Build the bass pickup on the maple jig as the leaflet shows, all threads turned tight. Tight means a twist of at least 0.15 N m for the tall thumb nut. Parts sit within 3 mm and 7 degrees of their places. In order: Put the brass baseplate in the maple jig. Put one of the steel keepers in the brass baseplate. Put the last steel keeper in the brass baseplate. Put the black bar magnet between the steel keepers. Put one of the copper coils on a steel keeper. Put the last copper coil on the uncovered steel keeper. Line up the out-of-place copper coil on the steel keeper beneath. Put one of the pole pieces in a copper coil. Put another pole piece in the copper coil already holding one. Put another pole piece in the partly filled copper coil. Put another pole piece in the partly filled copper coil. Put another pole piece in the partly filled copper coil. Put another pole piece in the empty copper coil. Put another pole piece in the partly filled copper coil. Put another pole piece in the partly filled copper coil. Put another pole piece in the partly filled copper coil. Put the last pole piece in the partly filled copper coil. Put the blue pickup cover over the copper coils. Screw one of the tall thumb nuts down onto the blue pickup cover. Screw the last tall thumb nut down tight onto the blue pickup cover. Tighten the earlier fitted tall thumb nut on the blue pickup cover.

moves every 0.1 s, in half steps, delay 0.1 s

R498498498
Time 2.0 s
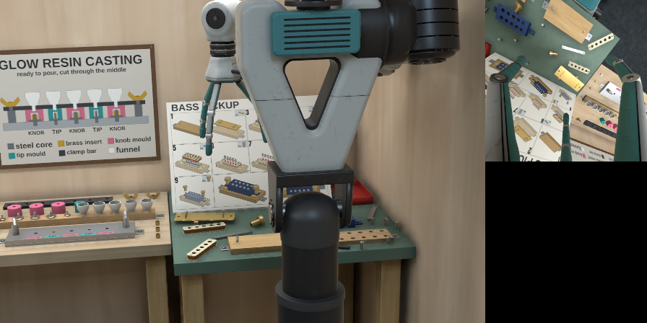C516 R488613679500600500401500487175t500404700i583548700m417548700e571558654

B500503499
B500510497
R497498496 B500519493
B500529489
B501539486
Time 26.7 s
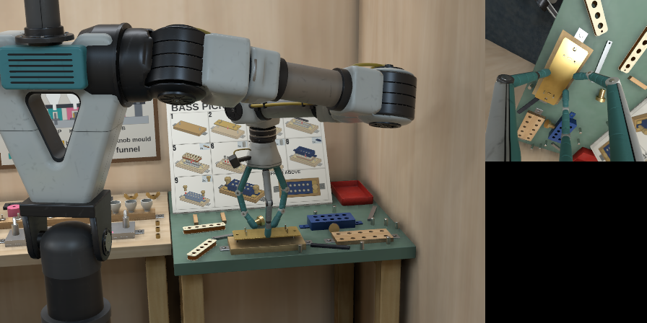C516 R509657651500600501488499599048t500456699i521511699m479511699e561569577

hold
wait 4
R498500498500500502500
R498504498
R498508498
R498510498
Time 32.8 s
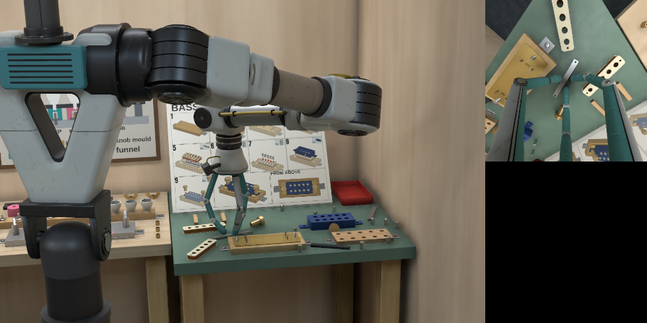C516 R489664664500600500462500592022t500483699i515509700m485509699e550577596

hold
Rt500505500i496498500m504497500
hold
Rt500505500i496497500m504497500
Rt500505500i496497500m504498500
Rt500501500i496497500m504498500
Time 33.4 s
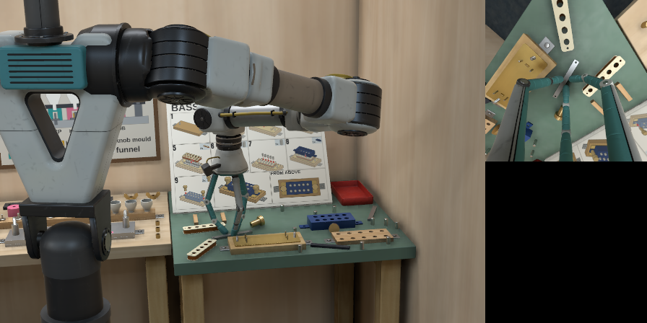C516 R489664664500600500462500592012t500488700i510506700m489506700e550577596

Ri495497500m505497500
Rt500499500i495497500m505497500
Ri495497500m505497500
Rt500502499i498498499m502498499
Rt500509497i491494496m509494496
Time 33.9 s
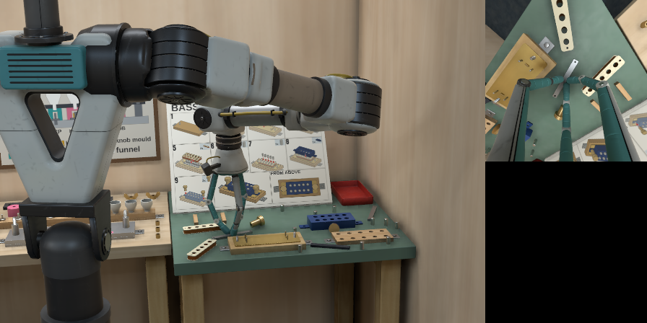C516 R489664664500600500462500592005t500487700i506504700m495504700e550577596

Rt500510497i490494495m510494495
Rt500509497i489494495m511494495
Rt500509497i488493494m511492494
Rt500510497i487492494m513491494
Rt500511496i486491493m514491493
Rt500512496i484490493m515490493
R500498498t500514495i483489492m517489492
R500490498t500515495i482488491m518488491
R500480498t500516494i480488490m519488490
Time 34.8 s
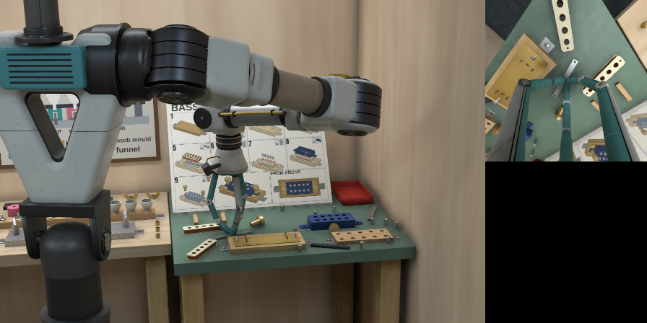C516 R490664664500600500462500592001t500490699i504504699m496504699e550577596

R499462496i480487490m520487490
R504448491500502500500
R524442475500510500500
R546446455500520500500
R567462434500528500500
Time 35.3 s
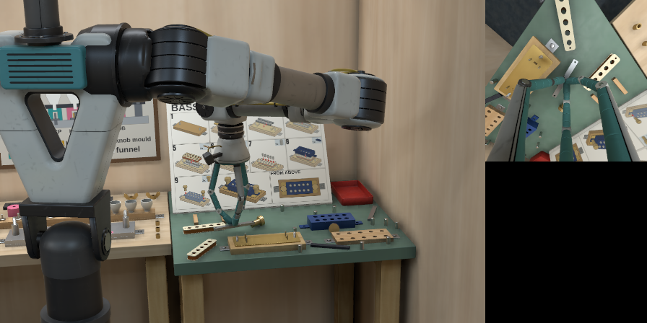C516 R494655659499600500468500595001t500490699i504504699m496504699e554573592

R577478424500532500500
R575492425500532500500
R569500432498530500500
R551508448498522500500
R536514463498516498500
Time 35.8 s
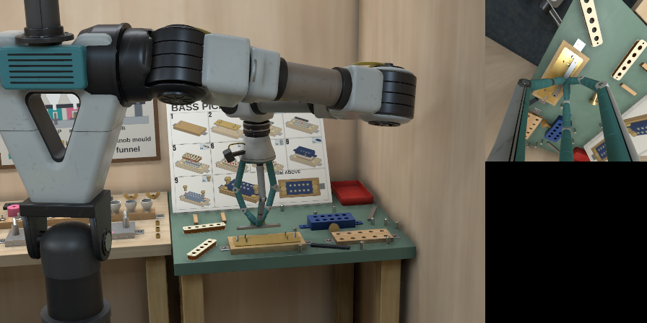C516 R508654646499600500487500599001t500490699i504504699m496504699e562568575

R518512478
hold
R501500496
hold
hold
hold
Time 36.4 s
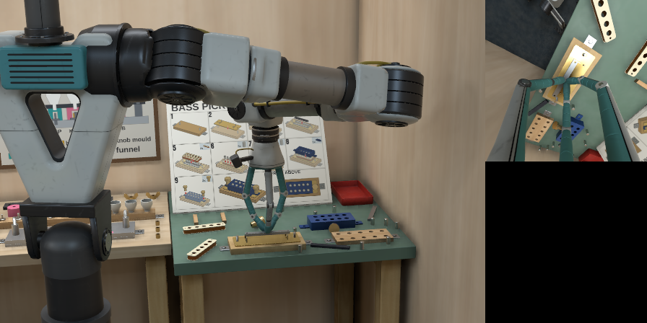C516 R510655644500600499489501599001t500490699i504504699m496504699e563567572

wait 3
R496500499502500500500
R494504499504498499500
R493508497
R495508497
hold
hold
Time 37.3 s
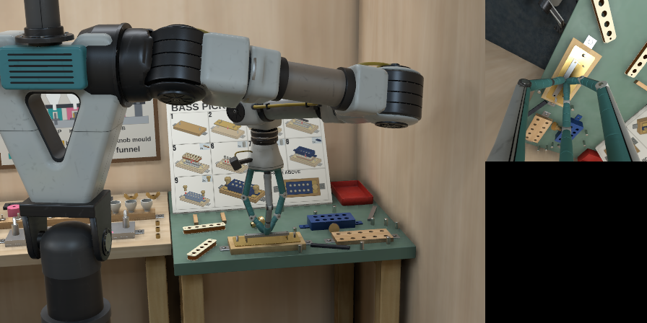C516 R510657645500600501489499599001t500490699i504504699m496504699e563568572

hold
R498498498
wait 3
R498502498e502492500
R498506498498500500500
R498510498
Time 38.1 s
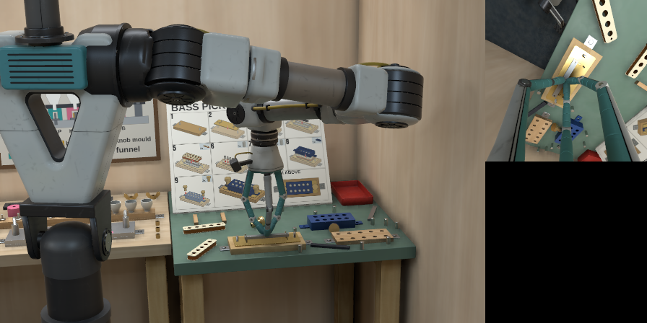C516 R510658645500600501488499599001t500490699i504504699m496504699e563567572

R498510498
hold
hold
hold
hold
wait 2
